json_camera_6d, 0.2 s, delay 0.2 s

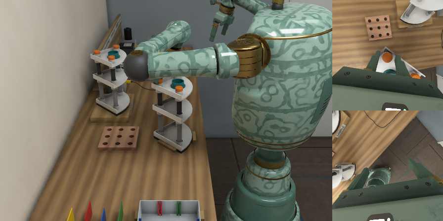R 247 -358 1704, -20 77 60, 57 -41 71, 110. L -28 -130 1407, -35 74 58, 38 -45 81, 42. Base. Camera 850, -2 -88 -48
{"right": {"position": [0.247, -0.358, 1.704], "rotation": [-0.794, -0.491, 0.358, 0.573, -0.407, 0.712], "gripper": 0.110}, "left": {"position": [-0.028, -0.130, 1.407], "rotation": [-0.857, -0.500, 0.123, 0.379, -0.451, 0.808], "gripper": 0.042}, "base": [0.000, 0.000, 0.000]}

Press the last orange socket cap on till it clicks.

{"right": {"position": [0.247, -0.358, 1.704], "rotation": [-0.794, -0.491, 0.358, 0.573, -0.407, 0.712], "gripper": 0.110}, "left": {"position": [-0.030, -0.147, 1.400], "rotation": [-0.857, -0.500, 0.124, 0.379, -0.451, 0.808], "gripper": 0.042}, "base": [0.000, 0.000, 0.000]}
